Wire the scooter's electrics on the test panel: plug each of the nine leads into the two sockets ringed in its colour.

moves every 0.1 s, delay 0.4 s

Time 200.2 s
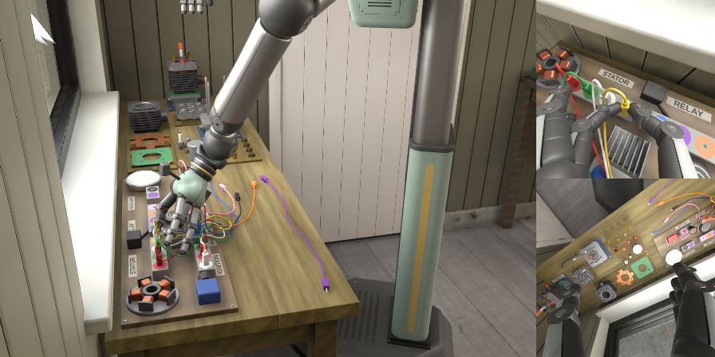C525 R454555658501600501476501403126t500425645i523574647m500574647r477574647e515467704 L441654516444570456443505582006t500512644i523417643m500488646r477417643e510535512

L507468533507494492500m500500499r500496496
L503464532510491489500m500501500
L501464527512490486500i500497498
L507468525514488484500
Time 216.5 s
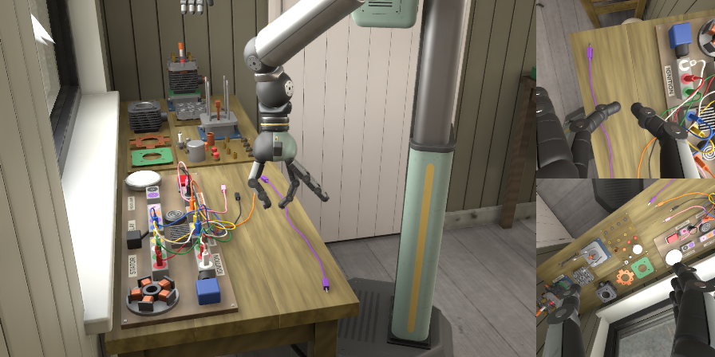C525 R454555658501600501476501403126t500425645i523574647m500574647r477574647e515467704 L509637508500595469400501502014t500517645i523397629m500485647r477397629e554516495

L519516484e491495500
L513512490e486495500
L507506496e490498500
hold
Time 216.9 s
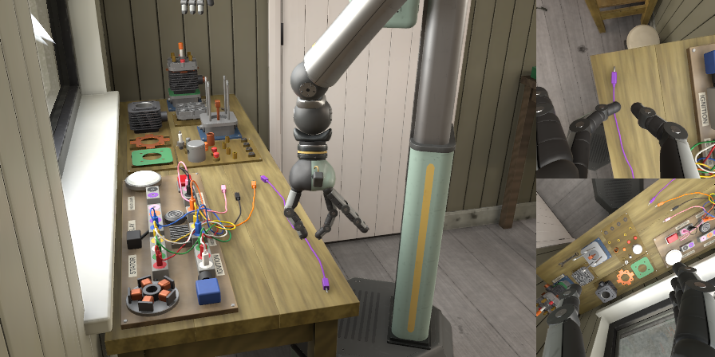C525 R455555658501600501476501403126t500425645i523574647m500574647r477574647e514467704 L524644495500595469400501502014t500517645i523397629m500485647r477397629e562513495

hold
hold
L501505498493499500500t500501500m500499500e481506500
L501512496486498500500t500503500m500497500e461516501
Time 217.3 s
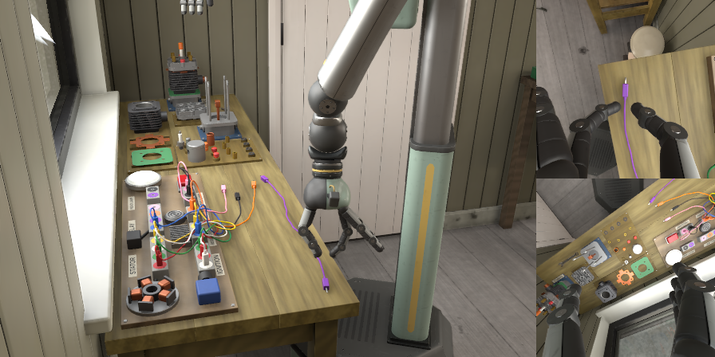C525 R454555658501600501476501403126t500425645i523574647m500574647r477574647e515468704 L530650490500595469400500502014t500517645i523397629m500485647r477397629e559511495

L501517495482498501500e446526505
L501520495479497501500
L502522497480497500500
L500521499484498500500e454547520
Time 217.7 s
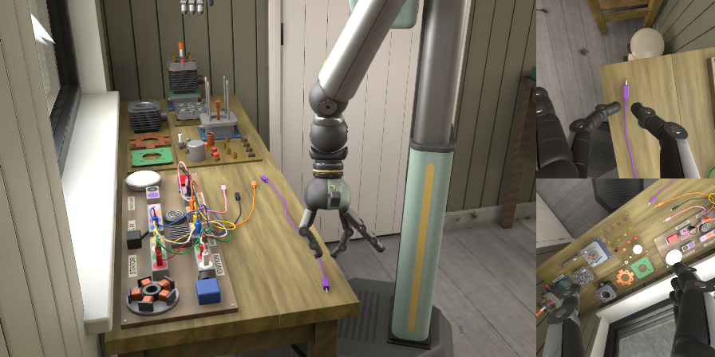C525 R455555658500600501476501403126t500425645i523574647m500574647r477574647e515467704 L530651489500594465400500502014t500517645i523397629m500485647r477397629e556512495

L501518500490499501500e472536516
L504513501e488521509
L502506500e496509504
L501504501
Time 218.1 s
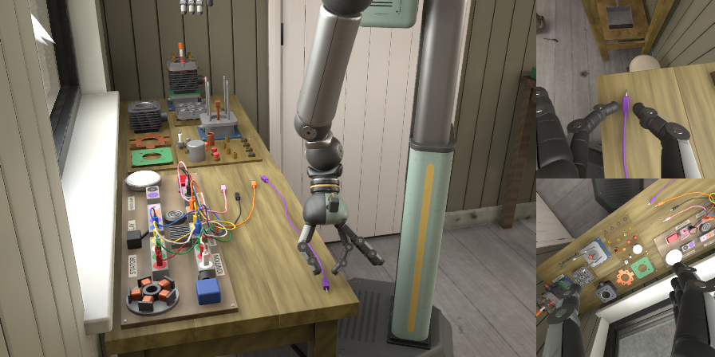C525 R454555658501600501476501403126t500425645i523574647m500574647r477574647e514467704 L530659486501581441400500498019t500520645i523397629m500483647r477397629e532527500

Lt500499500m500499500
hold
Lt500498500m500501501
L501502501t500495500m500504500
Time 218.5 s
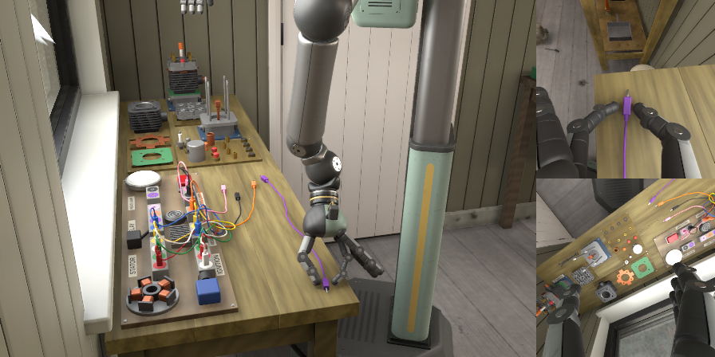C525 R454555659500600501476501403126t500425645i523574647m500574647r477574647e515467704 L530664486500575433400498498020t500520645i523397629m500483646r477397629e525536504

L501500501
Lm500505500
Lt500494499m500505500
hold
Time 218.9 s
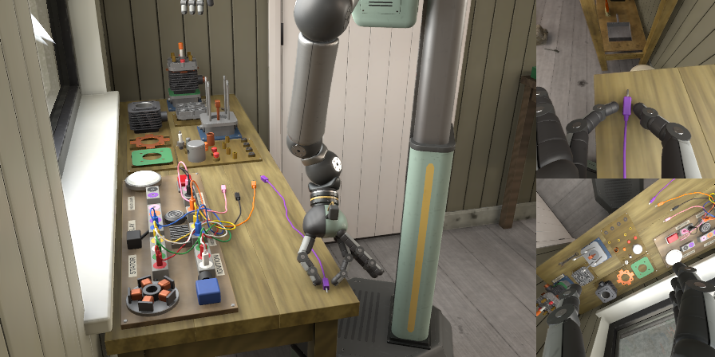C525 R454555658501600501476501403126t500425645i523574647m500574647r477574647e514467703 L530664486500574433400498498020t500520645i523397629m500483646r477397629e525536504

Lt500494500
Lt500494498m500508497r500501501
Lt500485493i500503503m500522489r500505504
L502499500t500477487i500506505m500534479r500506505
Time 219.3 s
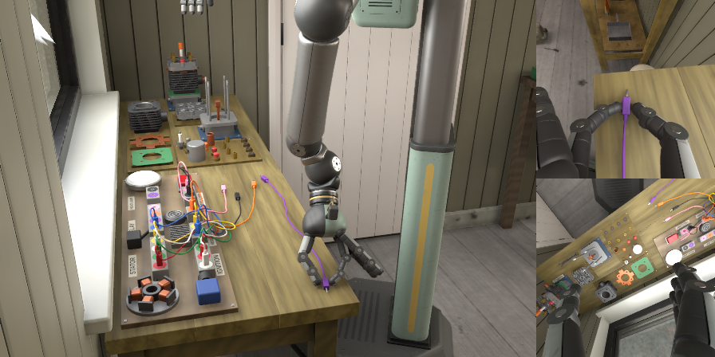C525 R454555658501600501476501403126t500425645i523574647m500574647r477574647e515467704 L530664486500575434400498498013t500518645i523397629m500487646r477397629e526536504

L500490500t500475486i500508506m500535476r500506505
L497478500501500499500t500477488i500507505m500533479r500506505
L494463501504500499500t500484493i500506505m500526486r500506505
L490454504507500500500t500490496i500507504m500517492r500507505
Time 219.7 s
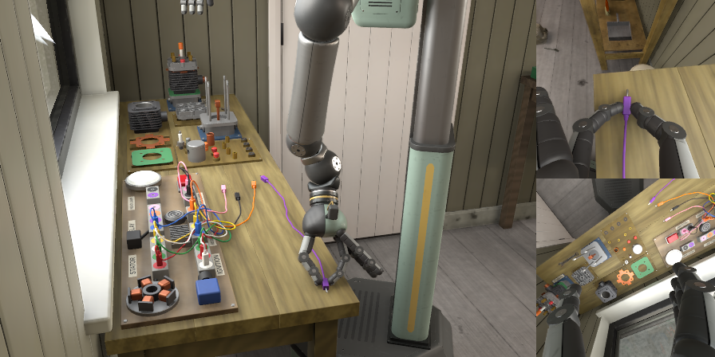C525 R454555658501600501476501403126t500425645i523574647m500574647r477574647e515467704 L530664486500575434400498498007t500515645i523397629m500490646r477398630e526536504

L481452511510500501500t500489496i500507504m500520491r500507505
L471458520513500501500t500485494i500507504m500523488
L463468527515500500500t500482492i500507504m500527485r500505503
L459478532516500500500t500480490i500507504m500530482r500503502
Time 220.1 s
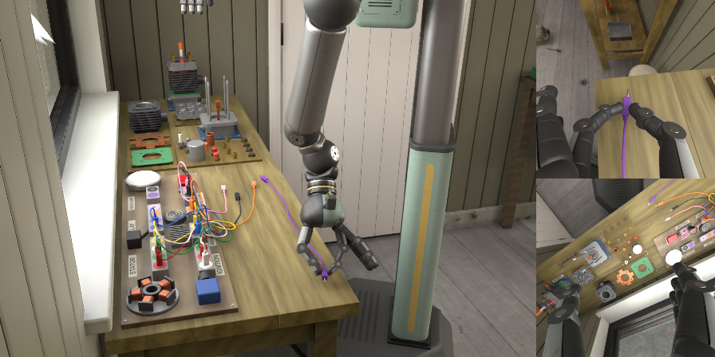C525 R454555658501600501476501403126t500425645i523574647m500574647r477574647e515467704 L528656486501577436400499498005t500513644i523406636m500490646r477405636e532528500

L457483534517500500500t500478488i500507504m500533478
L458485534518500500500t500479489i500506503m500532480r500502501e496506499
L458486534518500500500t500485493i500506503m500524487
L459487533519499500500t500490496m500518492
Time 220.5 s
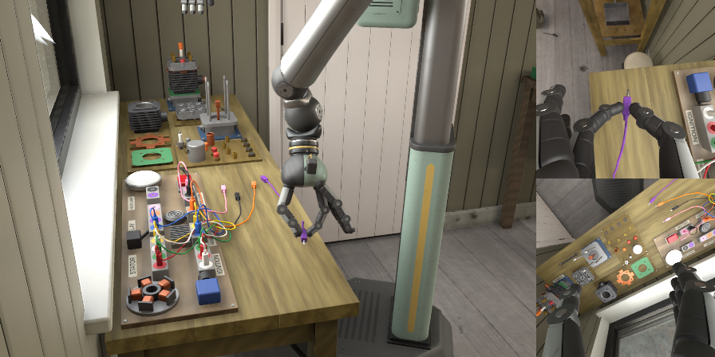C525 R455555658500600501476501403126t500425645i523574647m500574647r477574647e515467704 L517639494501587451400499497006t500514644i523414641m500490646r477412641e546513496

L461489533519494501500r500502501
L462491532519488502500i500501500
L464492531518483502500t500488495i500499499m500520490
L466493530517479503500t500485493m500524487
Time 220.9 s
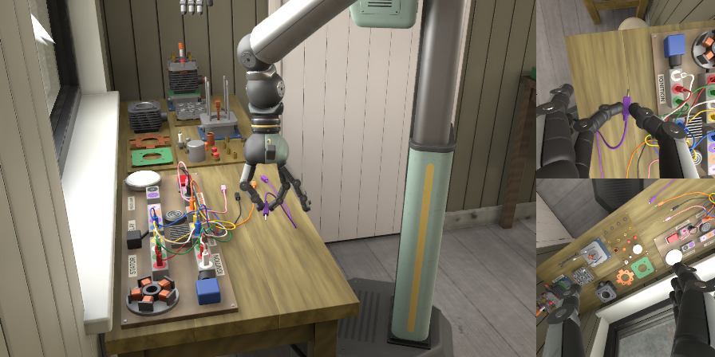C525 R454555658501600501476501403126t500425645i523574647m500574647r477574647e515467704 L498632509501597475400500497005t500513644i523421645m500490646r477415642e545514496

L468495529517477505500t500482492m500527484
L470497528516477506500t500480490m500531481
L471497529514475507500t500478488m500534478
L472498528513474508500t500476487m500536475
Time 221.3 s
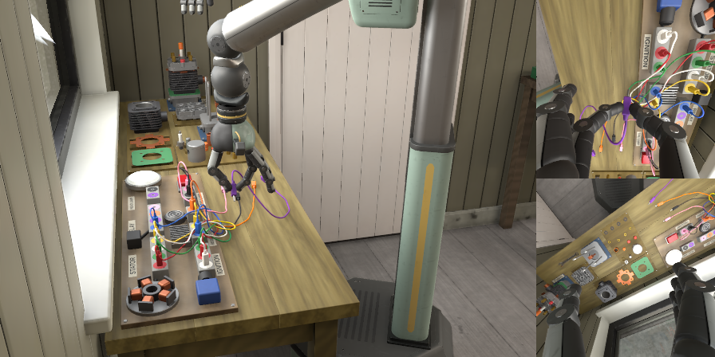C525 R454555658501600501476501403126t500425645i523574647m500574647r477574647e515467704 L481629523501600503402501481006t500514644i523424646m500490646r477417643e539517497

L472499529512474510500
L472499529511474511500
L472500529510473511500
L472500530508473512500
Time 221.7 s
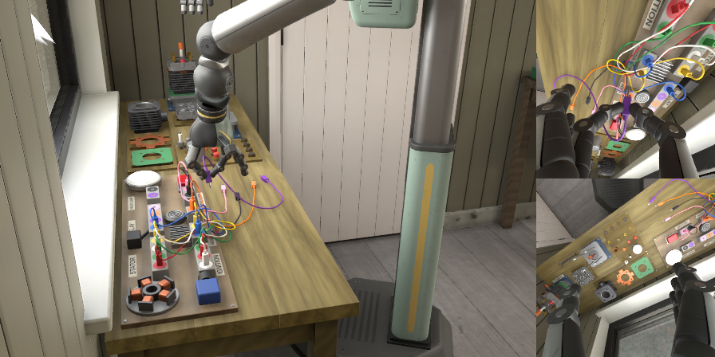C525 R454555658501600501476501403126t500425645i523574647m500574647r477574647e515467704 L466628536488596524415502448005t500513644i523423645m500491646r477417643e536518498

L471500531506473512500
L471500532505473512500
L470503533504474513500
L471508532503475512500e459524521
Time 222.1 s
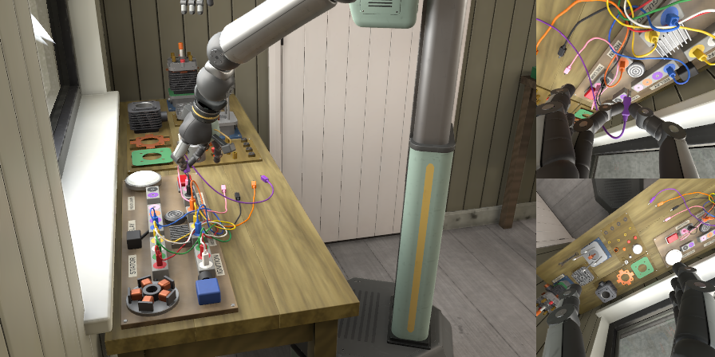C525 R454555658501600501476501403126t500425645i523574647m500574647r477574647e515467704 L453628548463588529441502419005t500513644i523422645m500491646r477417643e534519498

L476519528502478511500
L482529520500481510500
L493536511499485508500
L499534505499490506500
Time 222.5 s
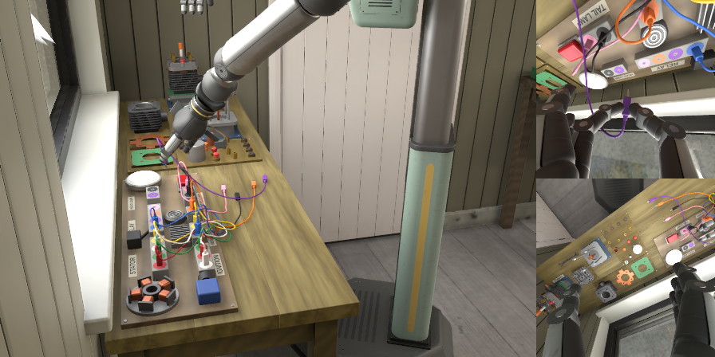C525 R454555658501600501476501403126t500425645i523574647m500574647r477574647e515467704 L439628561439578516477502403005t500513644i523422645m500491646r477417643e524526502

L503527500
L503520499t500479489m500534478r500501500
L502511500t500481491i500501501m500531481
Lt500486494i500503501m500522489r500502501
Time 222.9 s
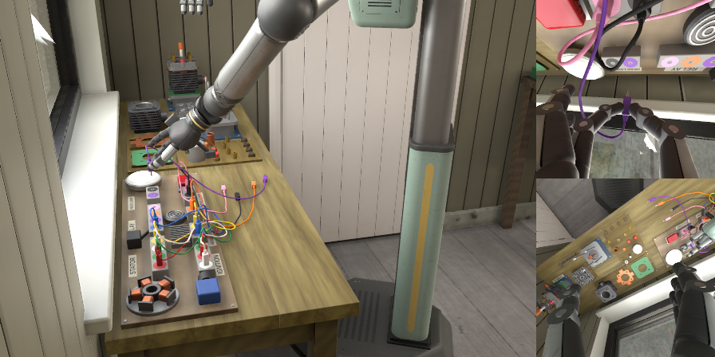C525 R454555658501600501476501403126t500425645i523574647m500574647r477574647e515467704 L430642570426567497507503400005t500513644i523422645m500491646r477417643e507542516

Lt500489496i500502501m500517492r500504502
Li500501500
Li500499500m500518491r500502501
hold
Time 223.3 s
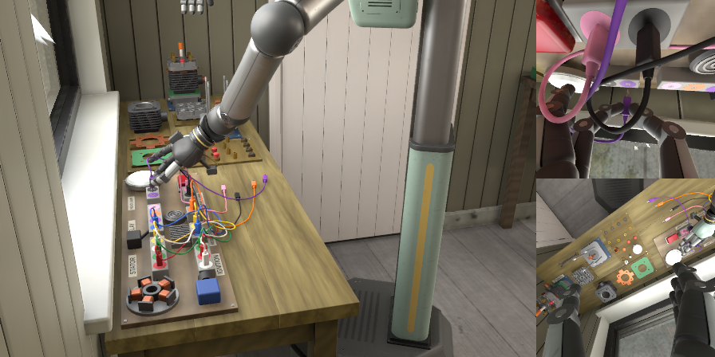C525 R454555658500600501476501403126t500425645i523574647m500574647r477574647e515467704 L430649570425566495509503400005t500513644i523422645m500491646r477418644e506546518

L502498500
hold
hold
hold
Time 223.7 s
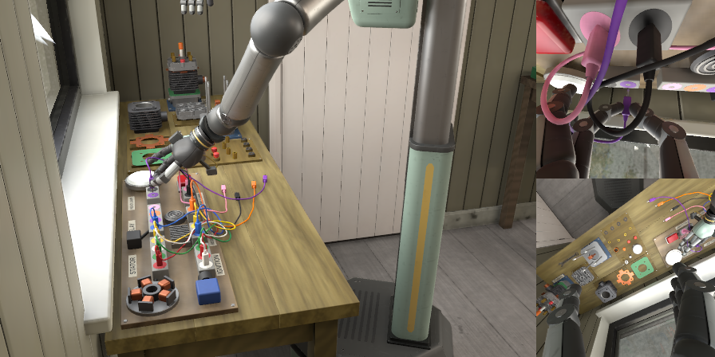C525 R454555658501600501476501403126t500425645i523574647m500574647r477574647e515467704 L430649570425566495509503400006t500514645i523424646m500490646r477421645e506546518

Li500487493
Li500485492
Li500485491
Li500486490
Li500487490
Li500489491
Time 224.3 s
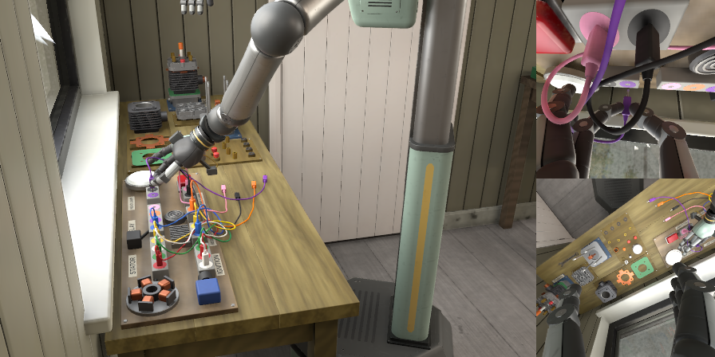C525 R454555658501600501476501403126t500425645i523574647m500574647r477574647e515467704 L430649570425566495509503400006t500514645i523422645m500490646r477421645e506546518

hold
hold
hold
L501500501
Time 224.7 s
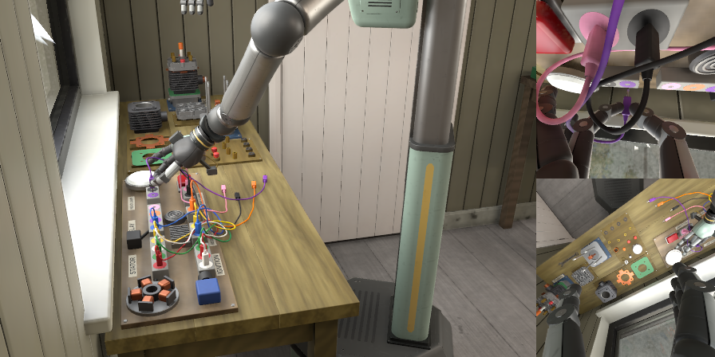C525 R454555658501600501476501403126t500425645i523574647m500574647r477574647e515467704 L430649570425566495509503400006t500514645i523403634m500490646r477421645e506546518

L500501501
L500502501
L501502501
L502503502
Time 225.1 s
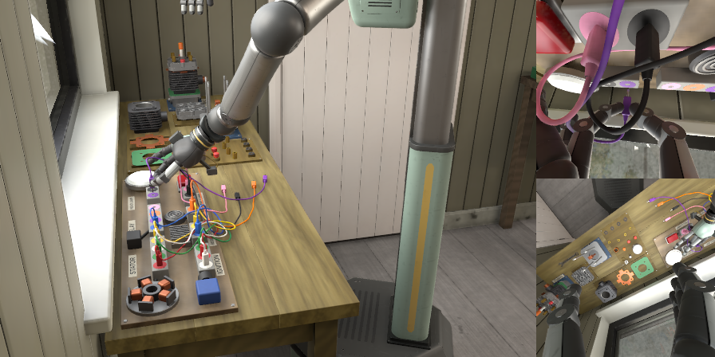C525 R454555658501600501476501403126t500425645i523574647m500574647r477574647e515467704 L430649570425566495509503400006t500514645i523397628m500490646r477421645e506546518

L502504501
L501505501
L501505500
hold
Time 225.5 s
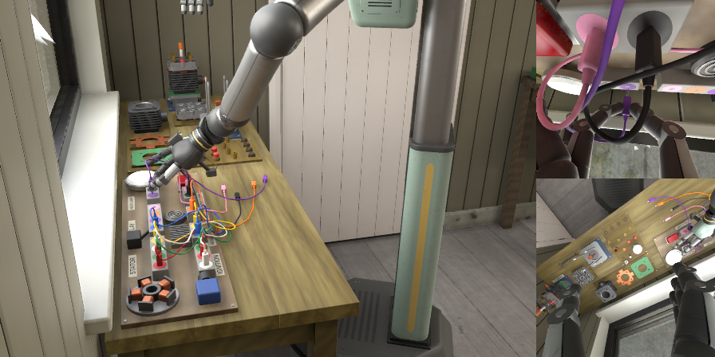C525 R454555658501600501476501403126t500425645i523574647m500574647r477574647e515467704 L430650570425566495509503400006t500514645i523397628m500490646r477421645e506547519

hold
L501502500
hold
hold
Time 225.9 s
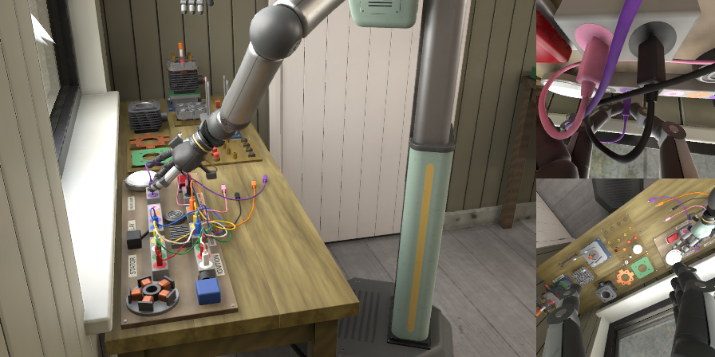C525 R454555658500600501476501403126t500425645i523574647m500574647r477574647e515467704 L430652570425566495509503400006t500514645i523396628m500490646r477421645e505548520

L501504500e496501504
L501507500e495502505
L501509500
L501509500
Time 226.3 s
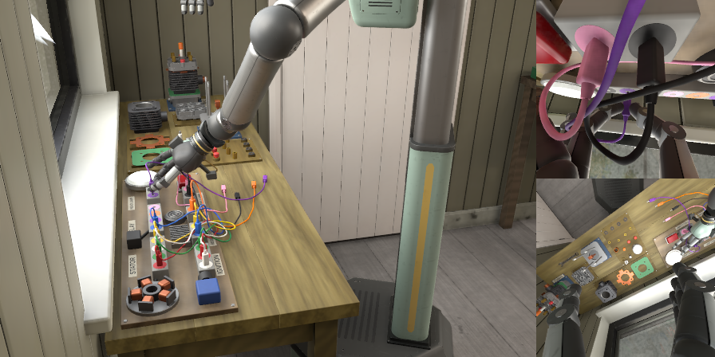C525 R454555658501600501476501403126t500425645i523574647m500574647r477574647e515467704 L430652570425566495509503400006t500514645i523396628m500490646r477421645e505548520

L502510499
L502512499
L501514499
L501515499
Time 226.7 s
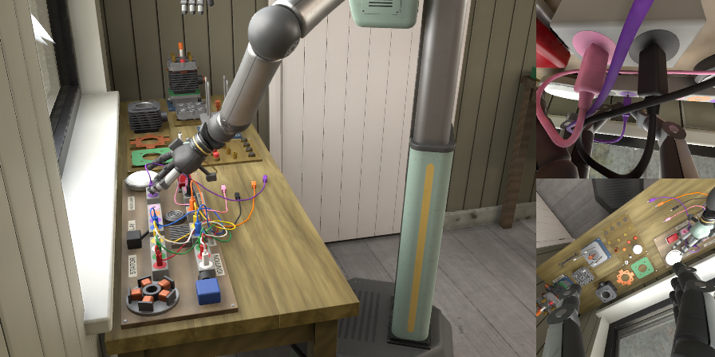C525 R455555658500600501476501403126t500425645i523574647m500574647r477574647e515468704 L429653570425566495509503400006t500514644i523396628m500490646r477421645e504548521

hold
L501511500
hold
hold
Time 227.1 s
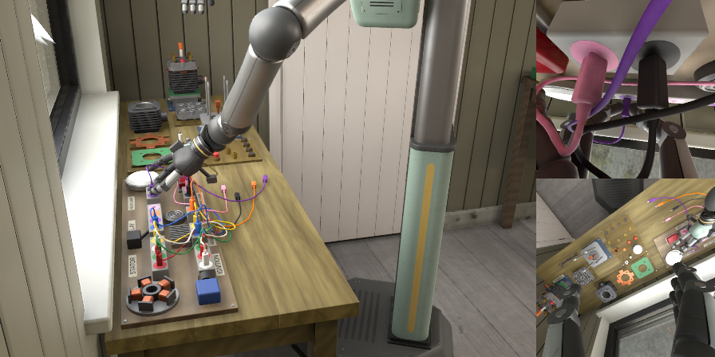C525 R455555658500600501476501403126t500425645i523574647m500574647r477574647e514468703 L430655570424565495509503400005t500513644i523396628m500490645r477421645e504549522

L502505499
L502499500
L502498500
L502497500
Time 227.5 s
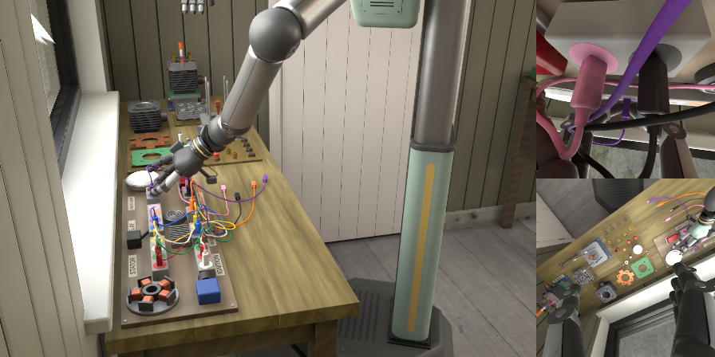C525 R455555658500600501476501403126t500425645i523574647m500574647r477574647e514468703 L430655570424565495510503401006t500513644i523396628m500490645r477421645e504550522

L502497500
hold
hold
hold
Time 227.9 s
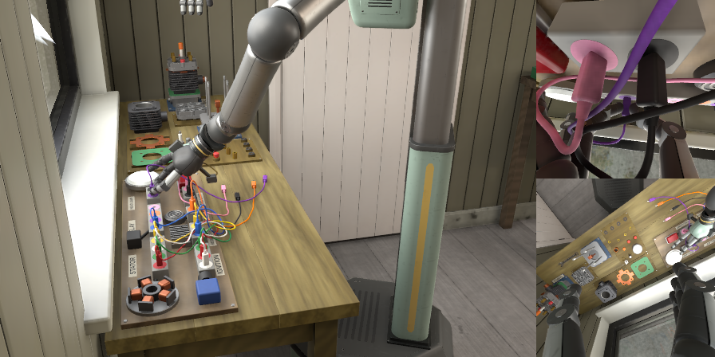C525 R454556658501600501476501403126t500425645i523574647m500574647r477574647e514468703 L430654570425566495509503400006t500514644i523396628m500490646r477421645e504549521

Lt500502501i500501501m500496501r500484490
Lt500504501i500501502m500494501
L502498500m500493501
L504495501t500503500r500487491
L511489500t500501500m500499500r500490493
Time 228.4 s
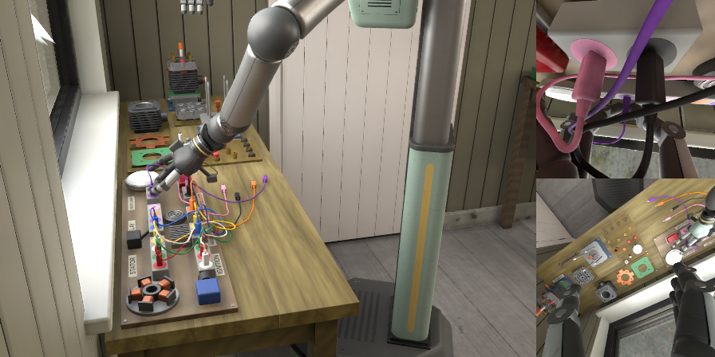C525 R454555658501600501476501403126t500425645i523574647m500574647r477574647e515467704 L430654570425566495509503400006t500514644i523396628m500490646r477421645e504549521

L518483498500501500500i500501501m500501500
L523476488500507498500r500497497
L523471479500515496500t500499500
L518468476499522494500i500500499m500501500r500498498
